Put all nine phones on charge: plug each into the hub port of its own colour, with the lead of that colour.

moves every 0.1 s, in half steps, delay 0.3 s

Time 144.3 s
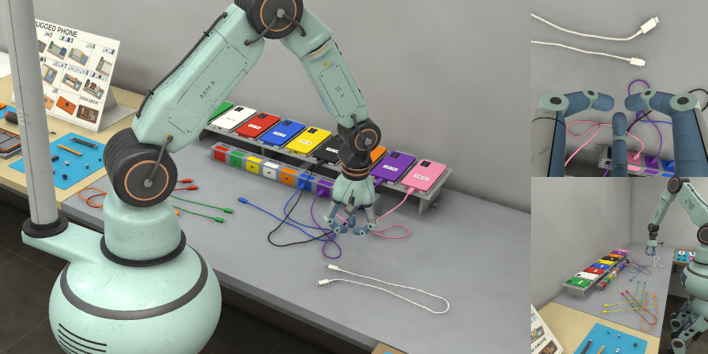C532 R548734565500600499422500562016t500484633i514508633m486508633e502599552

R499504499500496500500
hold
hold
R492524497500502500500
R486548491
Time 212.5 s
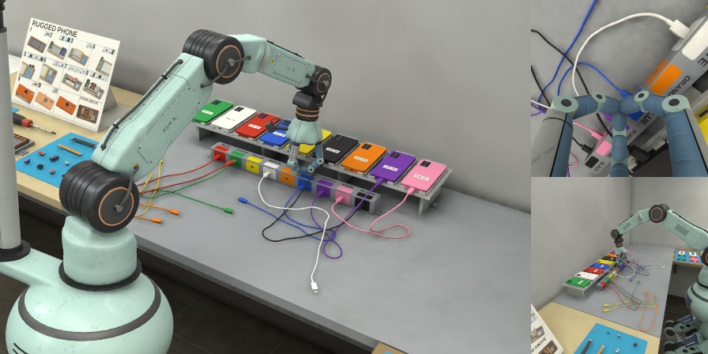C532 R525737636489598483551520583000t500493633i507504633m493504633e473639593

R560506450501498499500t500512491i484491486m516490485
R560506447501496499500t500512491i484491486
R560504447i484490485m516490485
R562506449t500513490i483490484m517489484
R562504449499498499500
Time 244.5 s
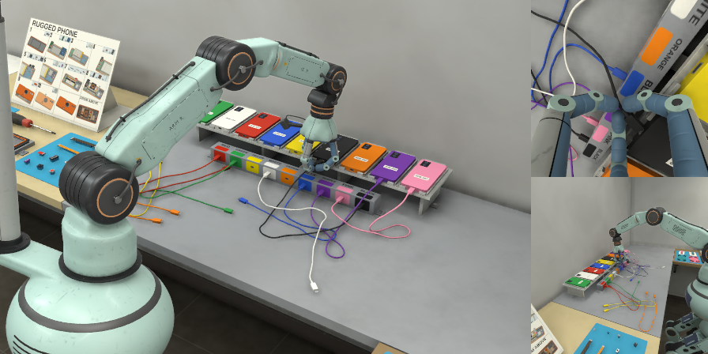C532 R533736640489598485557519580007t500490634i510506634m489505633e479643595

Rt500513489i482489485m518490487
Rt500514489i482489484m517491486
hold
hold
R503500503i484490486m515493488
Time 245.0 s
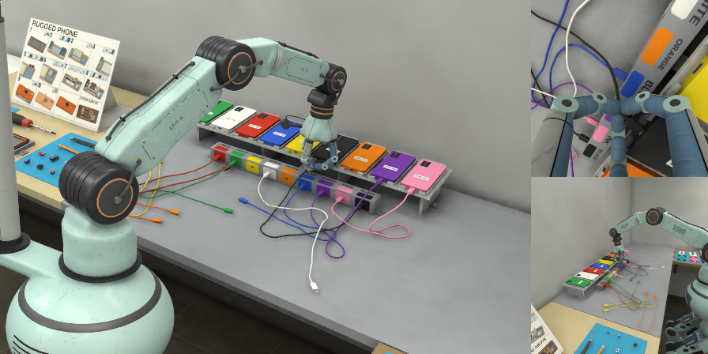C532 R532736640489598485557519580000t500494631i507505631m492502630e479643595

R503498503
R504496502
R506494500
R508494500
R508492500
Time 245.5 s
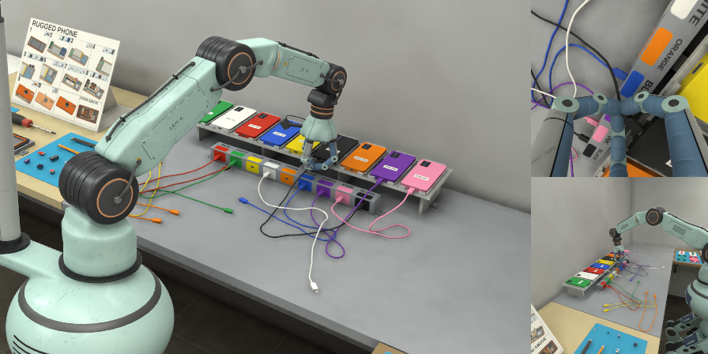C532 R532736640489598485557519580000t500495631i507504631m492502630e479644595

R508492500
R510492499
R510494499
R508494500i483490485m515494487
Rt500513491
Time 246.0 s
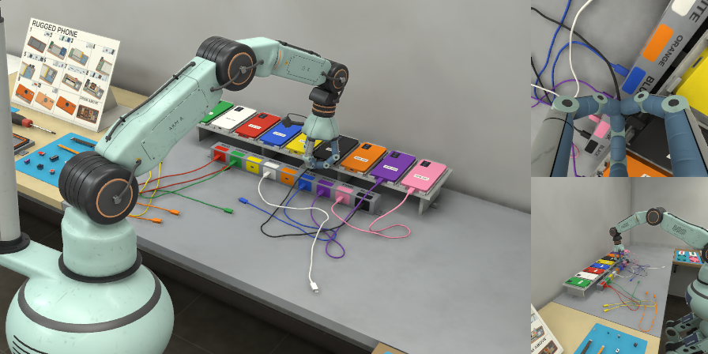C532 R534735639489598485557519580000t500495631i507504631m492502630e480643594

R507496502
hold
Rm515493487
Rt500513490
R506498503501500499500
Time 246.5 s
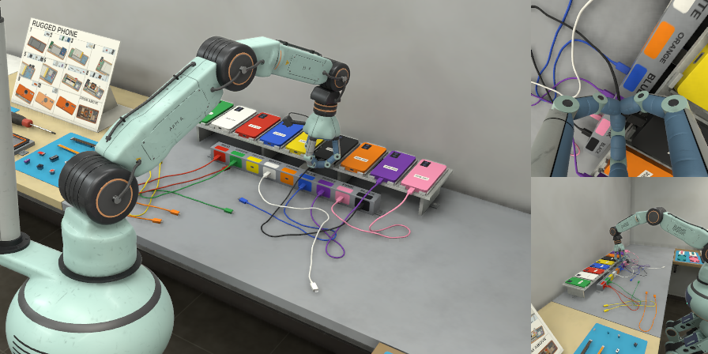C532 R534734639489598485557519580000t500495632i507504632m493502631e480643594

R504500504510498493500
R503502503516496488500
R504500504513498491500
R505500506
hold
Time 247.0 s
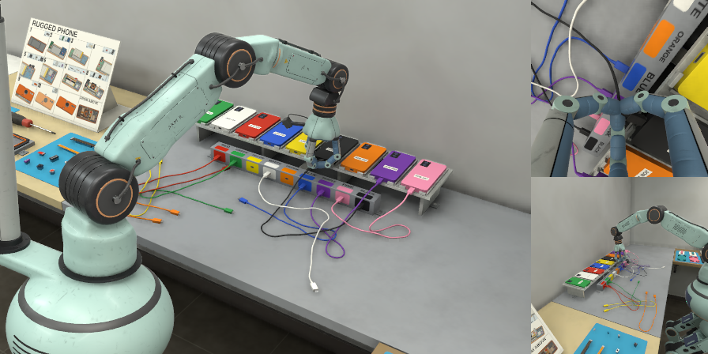C532 R535734639492599489557513581000t500495632i507504632m493501631e479641593

hold
Rm515494486
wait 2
R504502504
R504504504
R505504506
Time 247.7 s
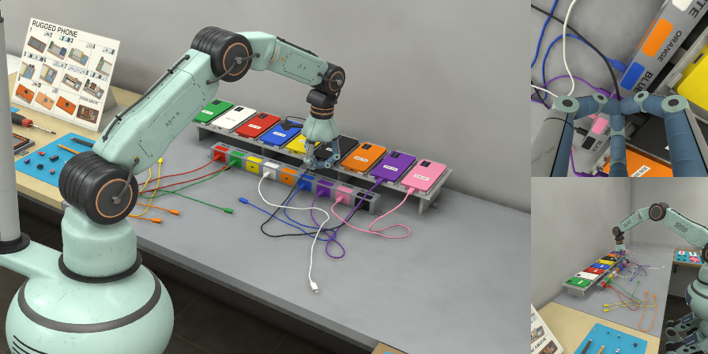C532 R535735639495600493556509582000t500495632i507504632m493501631e478637592

R505504506
R507502507
hold
hold
R507498507
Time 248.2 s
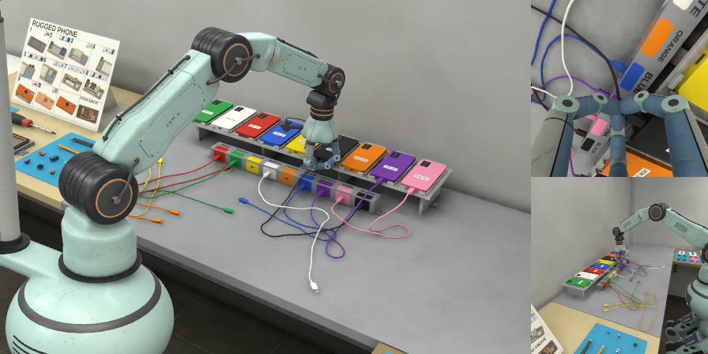C532 R535736639495600493556509582000t500495632i507504632m493501631e478637592

hold
hold
hold
R503498503
R499498499
